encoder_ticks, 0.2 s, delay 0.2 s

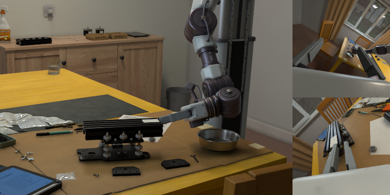R joints 26 34 -69 40 31 -93 -48, 375 -617 87, -24 -94 -23, -89 31 -34, 17. L joints 55 47 -77 83 -6 37 -107, 603 88 359, 29 -95 -7, -93 -30 23, 104. Torso joints 785. Camera 1569 -1296 521, -85 45 -26, 46 89 3
2349,2434,1267,2508,2406,987,1500,17,2679,2588,1172,2997,1977,2473,830,104,785

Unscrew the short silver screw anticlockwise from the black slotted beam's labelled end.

2346,2363,1307,2382,2598,1066,1848,7,2679,2588,1172,2998,1977,2473,830,104,785
